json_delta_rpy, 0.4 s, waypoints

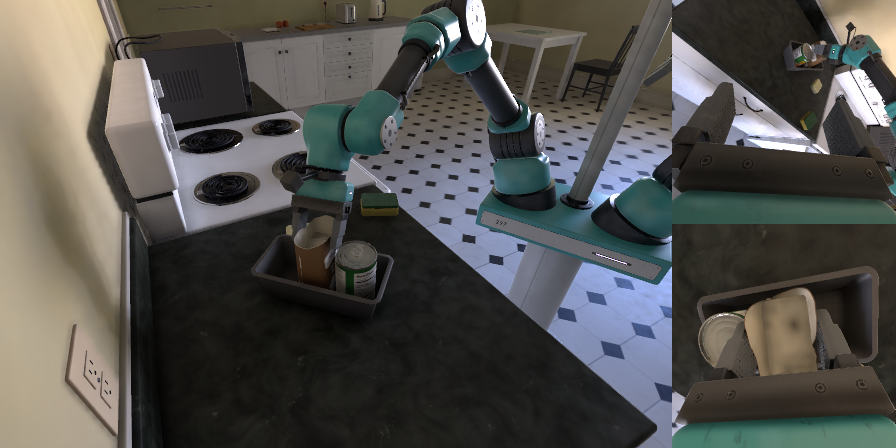R 787 -358 138, 48 15 -86, 30 -95 0, 60. L 428 65 356, 79 -40 -46, -10 -83 55, 94. Camera 1156 -27 526, -64 -50 -59, -60 80 -3

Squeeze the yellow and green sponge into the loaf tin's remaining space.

{"right": {"position": {"x": 0.3, "y": 0.1, "z": -0.3}, "rotation": {"roll": 0.0, "pitch": 0.2, "yaw": 0.0}, "grip": 0.83}}
